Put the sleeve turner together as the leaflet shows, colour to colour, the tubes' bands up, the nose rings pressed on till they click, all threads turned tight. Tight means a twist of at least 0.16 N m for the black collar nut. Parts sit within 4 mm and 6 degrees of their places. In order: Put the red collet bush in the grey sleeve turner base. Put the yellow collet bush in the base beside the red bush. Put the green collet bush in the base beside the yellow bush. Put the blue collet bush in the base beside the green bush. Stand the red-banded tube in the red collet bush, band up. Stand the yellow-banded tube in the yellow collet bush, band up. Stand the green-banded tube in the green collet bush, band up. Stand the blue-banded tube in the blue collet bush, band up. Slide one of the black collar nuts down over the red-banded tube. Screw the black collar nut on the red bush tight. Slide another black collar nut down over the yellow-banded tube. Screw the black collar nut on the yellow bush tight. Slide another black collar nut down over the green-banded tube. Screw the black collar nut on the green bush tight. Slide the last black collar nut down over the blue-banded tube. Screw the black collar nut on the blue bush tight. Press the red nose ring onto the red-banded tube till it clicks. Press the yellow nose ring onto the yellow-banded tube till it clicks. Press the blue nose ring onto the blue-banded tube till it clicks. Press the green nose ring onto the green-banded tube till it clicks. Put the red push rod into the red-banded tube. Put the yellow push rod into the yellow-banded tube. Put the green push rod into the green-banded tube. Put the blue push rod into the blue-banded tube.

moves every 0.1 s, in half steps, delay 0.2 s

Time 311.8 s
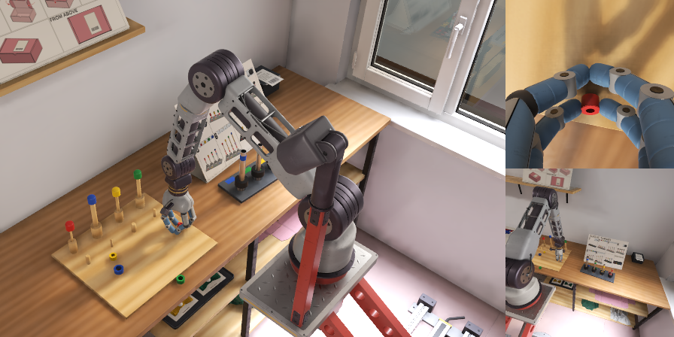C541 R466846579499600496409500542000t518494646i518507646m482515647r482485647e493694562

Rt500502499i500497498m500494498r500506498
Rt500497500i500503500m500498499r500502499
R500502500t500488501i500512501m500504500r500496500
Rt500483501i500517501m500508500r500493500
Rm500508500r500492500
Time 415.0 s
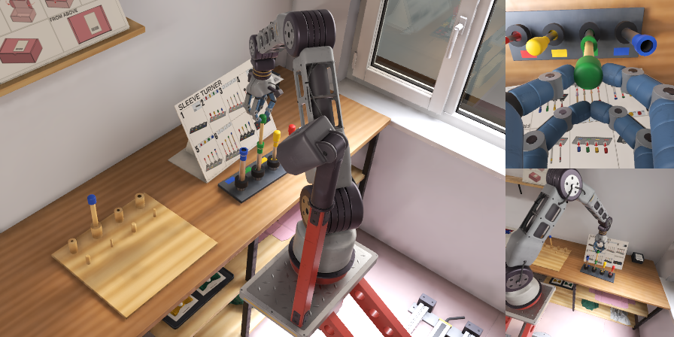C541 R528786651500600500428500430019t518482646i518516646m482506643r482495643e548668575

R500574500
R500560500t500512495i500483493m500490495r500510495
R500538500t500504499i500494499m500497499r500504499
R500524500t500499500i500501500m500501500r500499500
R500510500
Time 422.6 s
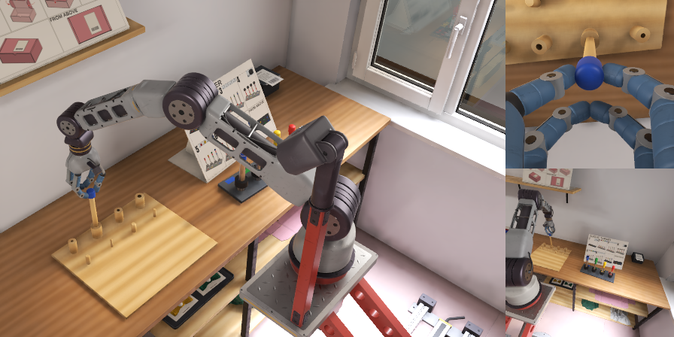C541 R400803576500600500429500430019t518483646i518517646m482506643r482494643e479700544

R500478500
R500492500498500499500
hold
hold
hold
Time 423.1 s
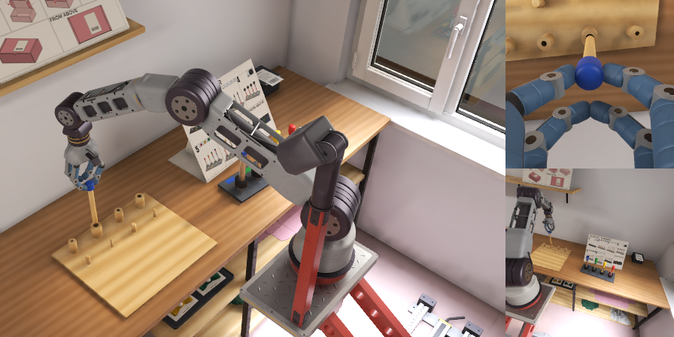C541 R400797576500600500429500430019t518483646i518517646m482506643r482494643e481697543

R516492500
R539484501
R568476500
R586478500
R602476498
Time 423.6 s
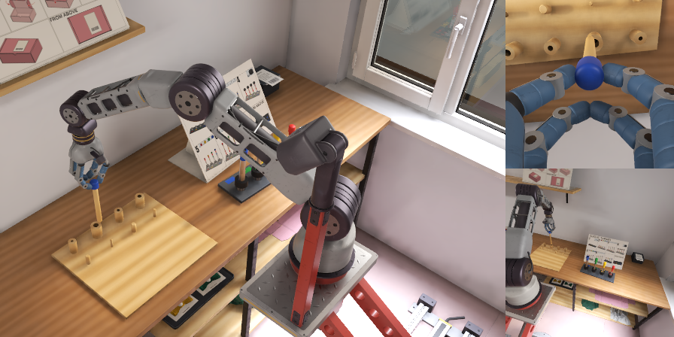C541 R405795576500600500429500430019t518483646i518517646m482506643r482494643e483693543

R609476498
R613476499
R613476499
R615474499
R615474499
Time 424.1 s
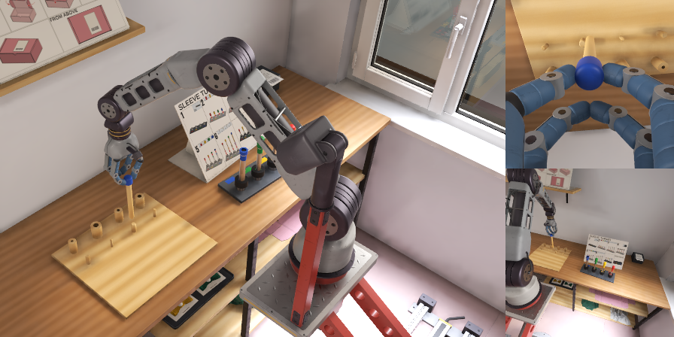C541 R431789576499600500429499430019t518483646i518517646m482506643r482494643e500674542

R613474499
R612476502
R612474506
R612472514
R609470525
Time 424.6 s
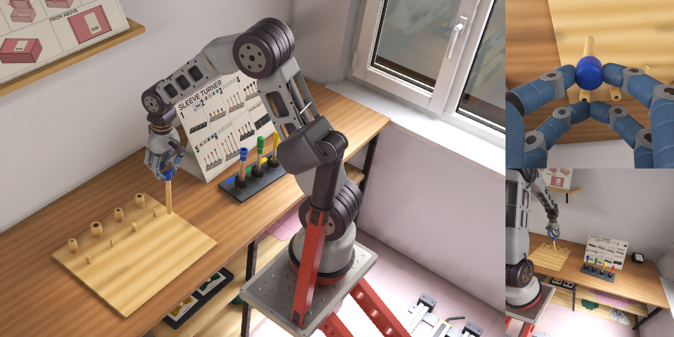C541 R460783576499600500429499430019t518483646i518517646m482506643r482494643e520659538

R604468537
R595466553
R586464566
R575464579
R564462587502500500500
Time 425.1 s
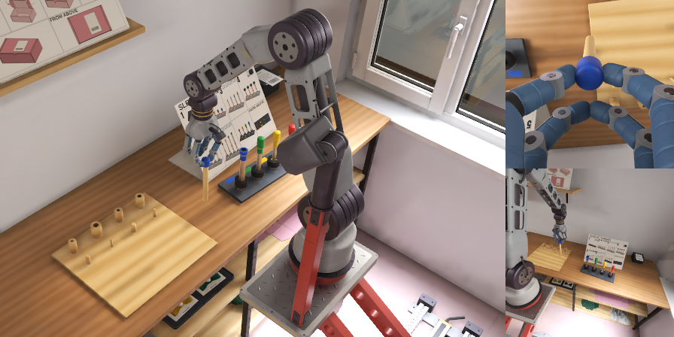C541 R487775585499600499429499430019t518483646i518517646m482506643r482494643e538651535

R552462596
R545464600
R540466604
R539468602
R534476597
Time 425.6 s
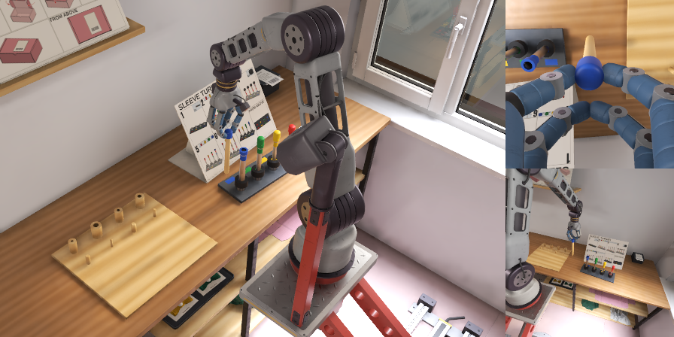C541 R502764611499600500429499430019t518483646i518517646m482506643r482494643e546651543

R531486587
R523498571
R519510551
R509518531
R506518517
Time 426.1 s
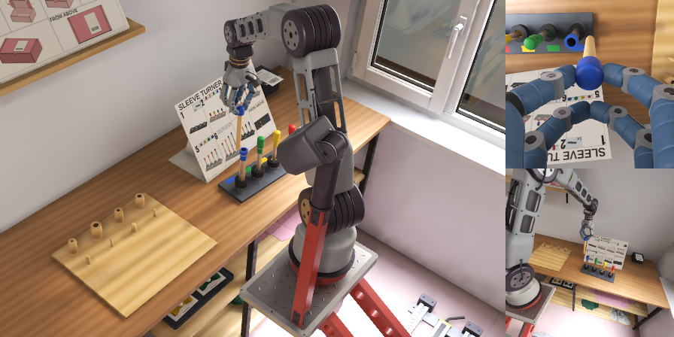C541 R509761630499600500429499430019t518483646i518517646m482506643r482494643e546655552

hold
R500504502
hold
hold
hold
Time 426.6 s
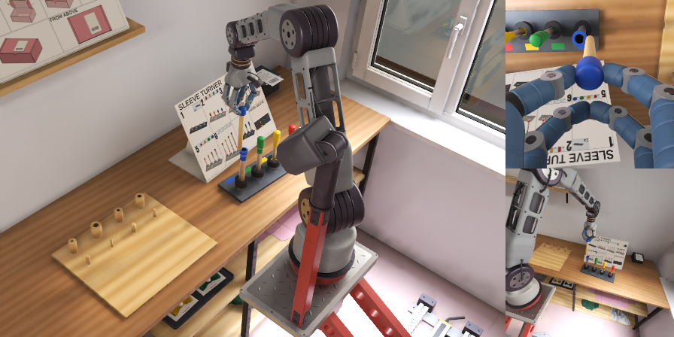C541 R510764633500600500429500430019t518483646i518517646m482506643r482494643e545657556

R505500505
R511502512
R514504515
R514504515
R512504514
R509506510
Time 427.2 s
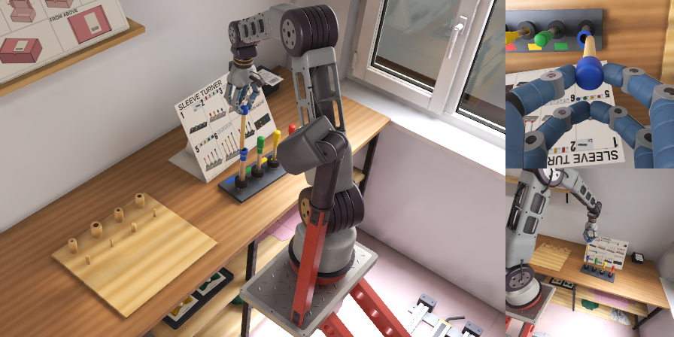C541 R512765635499600500429500430019t518483646i518517646m482506643r482494643e546657557

R503508505
R502508501
R500510500
R500510498
R500512498
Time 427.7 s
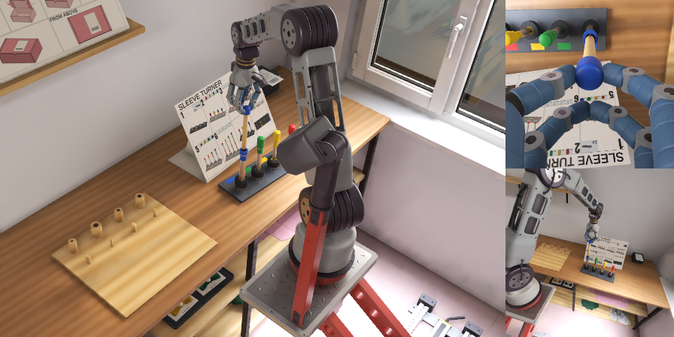C541 R514767637500600500429500430019t518483646i518517646m482506643r482494643e546658559

R500510500
R500508502
hold
R500500500
hold
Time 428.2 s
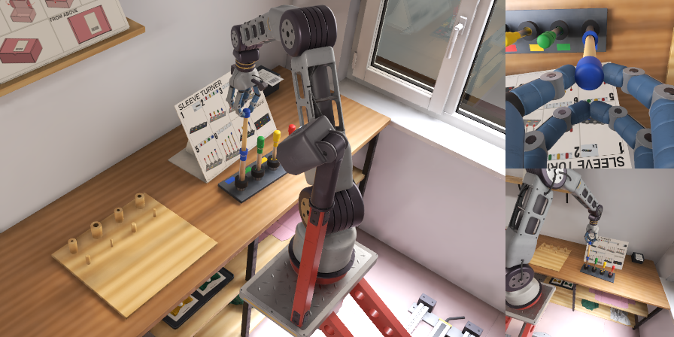C541 R514769637500600500429500430019t518483646i518517646m482506643r482494643e545659560

hold
R500518500
R500538500
R500560500
R500570500
R500576500
R500576500
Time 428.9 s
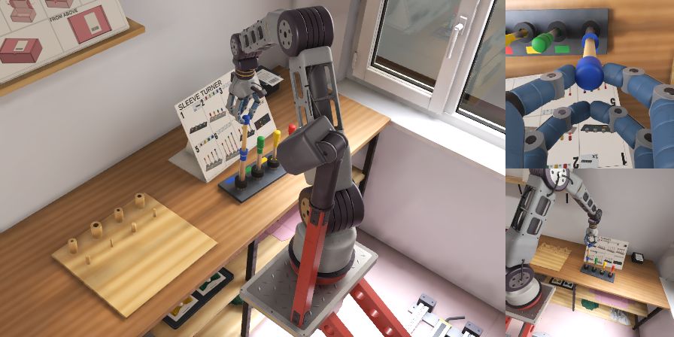C541 R514777637500600500429500430019t518483646i518517646m482506643r482494643e544661563

R500576500
R500574500
R500564500
R500552500t500512496i499481493m500492496r500508496
R500536500t500504499i500493498m500497499r500503499
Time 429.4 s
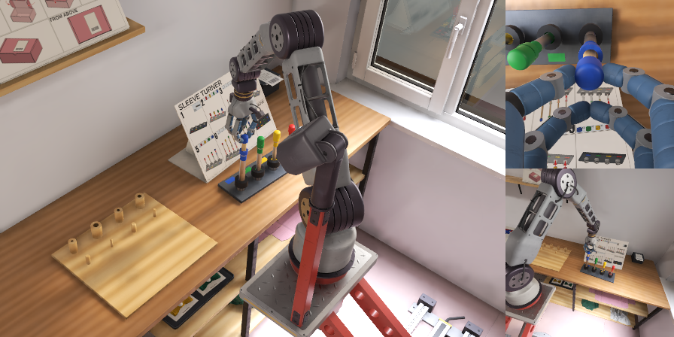C541 R514797637500600500429500430019t518483646i518517646m482506643r482494643e540668572

R500522500t500499500i500501500m500501500r500499500
R500508500
Ri500501500m500501500r500499500
Rt500499500
Rt500497500i500502500m500503500r500497500
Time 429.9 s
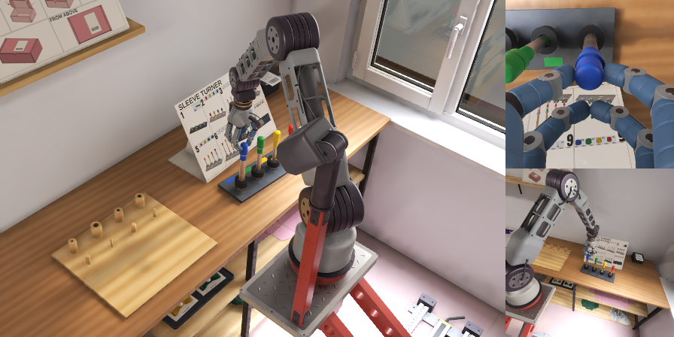C541 R514803637500600500429500430023t518481647i518519647m482507643r482493643e539672576

Rt500493499i500507499m500510501r500490501
Rt500491500i500509500m500516503r500484503
Rt500495500i500506500m500515503r500485503
Rm500510502r500490502
R500490500m500505501r500495501
R500470500m500503500r500497500
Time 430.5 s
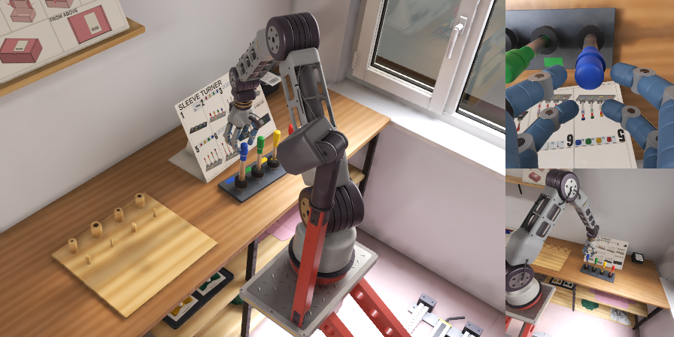C541 R514803637500600500429500430039t518472647i518527646m482521646r482479646e539672576

R506454484t500497500i500503500m500505500r500495500
R519452458t500494500i500506500m500507500r500493500
R530458429
R538466411
R539472404m500502500
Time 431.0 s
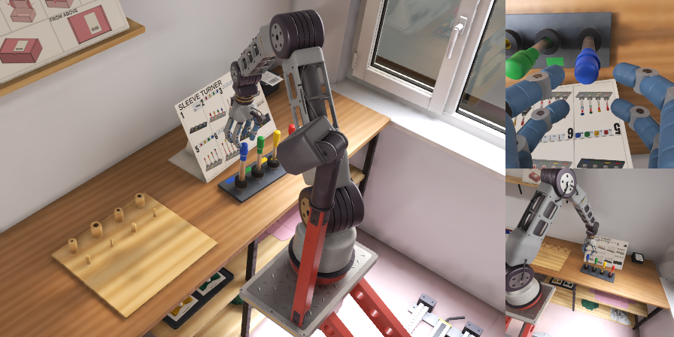C541 R515796633500600501429500430044t518470647i518529647m482529646r482471646e541666570

R538476409
R531480425498500499500
R525482441
R517488459
R513490470
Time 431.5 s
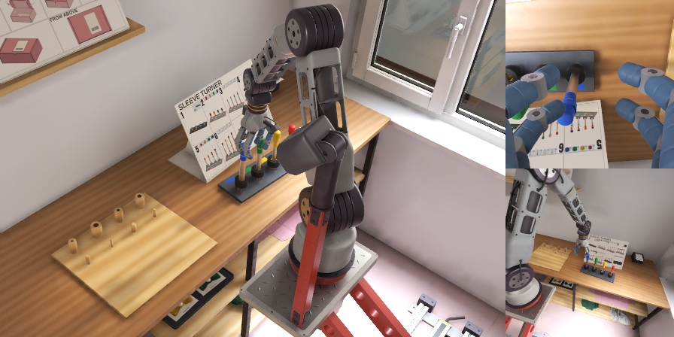C541 R524789611500600501429500430050t518467647i518533646m482533646r482468646e548655553

R508496484
hold
hold
hold
hold
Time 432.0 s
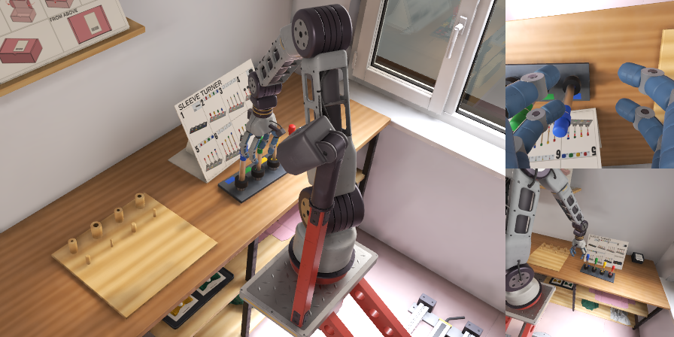C541 R527787604500600500429500430050t518467647i518533646m482533646r482468646e551652547

hold
hold
hold
hold
hold
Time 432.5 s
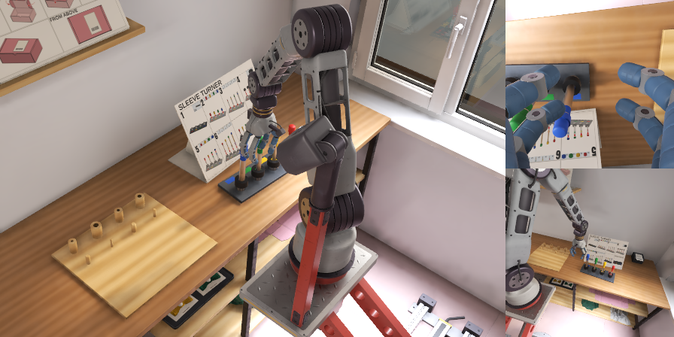C541 R527787604500600500429500430050t518467647i518533646m482533646r482468646e551652547

hold
hold
hold
hold
hold
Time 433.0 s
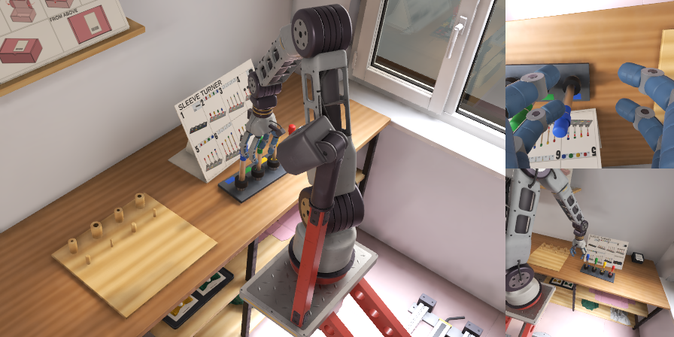C541 R527787604500600500429500430050t518467647i518533646m482533646r482468646e551652547

done
